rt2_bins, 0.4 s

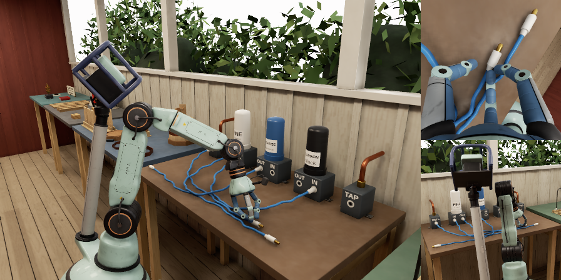R 330 -301 21, -4 -44 -90, -100 -6 8, 18, tips 0 -36 147, 12 8 147, 0 0 141. Base. Camera -356 -989 607, 58 76 -29, 79 -61 -2

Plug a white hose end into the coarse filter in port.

0 129 128 128 126 126 130 208 128 128 128 128 126 128 121 132 131 128 128 128
